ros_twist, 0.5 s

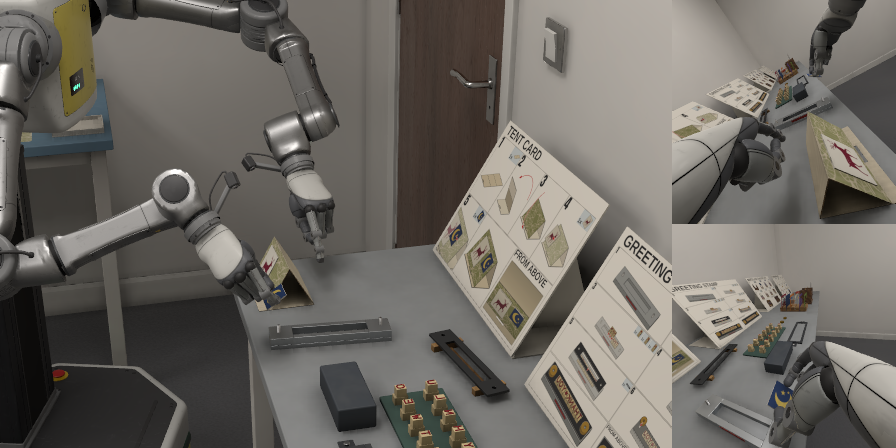R 583 -496 107, 59 20 -78, 31 -95 -1, 18, tips 16 28 122, 17 76 124, 7 49 68, -11 46 60. L 614 -229 62, 7 -19 -98, -55 81 -20, 0, tips 27 -85 102, 31 -118 131, 5 -44 71, -11 -41 63. Base. Camera 832 -2085 969, -8 91 -42, 100 9 -1

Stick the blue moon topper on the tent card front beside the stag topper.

right_twist: {linear: {x: -0.114, y: 0.188, z: 0.013}, angular: {x: 0.21, y: -0.59, z: 0.00}}
right_gripper: {position: 0.003}
right_thumb: {thumb_x: 0.000, thumb_y: 0.000, thumb_z: 0.000}
right_index: {index_x: 0.000, index_y: 0.000, index_z: 0.000}
right_middle: {middle_x: 0.000, middle_y: 0.000, middle_z: 0.000}
right_ring: {ring_x: 0.000, ring_y: 0.000, ring_z: 0.000}
left_twist: {linear: {x: -0.001, y: -0.004, z: -0.036}, angular: {x: 0.00, y: 0.00, z: 0.00}}
left_gripper: {position: 0.000}
left_thumb: {thumb_x: 0.000, thumb_y: 0.000, thumb_z: 0.000}
left_index: {index_x: 0.000, index_y: 0.000, index_z: 0.000}
left_middle: {middle_x: 0.000, middle_y: 0.000, middle_z: 0.000}
left_ring: {ring_x: 0.000, ring_y: 0.000, ring_z: 0.000}
cmd_vel: {linear: {x: 0.000, y: 0.000}, angular: {z: 0.000}}
